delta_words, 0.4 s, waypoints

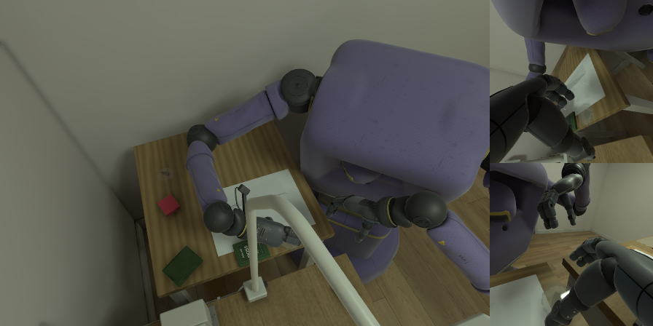R 72 768 344, 42 83 35, 82 -18 -55, 83, tips 17 -11 104, 26 92 107, 7 92 107. L 215 716 332, -35 91 -22, 62 4 -79, 73, tips 17 4 105, 26 -84 106, 7 -84 106. Camera 849, -4 81 59, 100 4 0

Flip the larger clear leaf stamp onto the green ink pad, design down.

R right 12 down 21 near 7 ccw 1 tipleft 8t500500501i500500500m500501500 L right 0 open 1t500500500i500499500m500500500
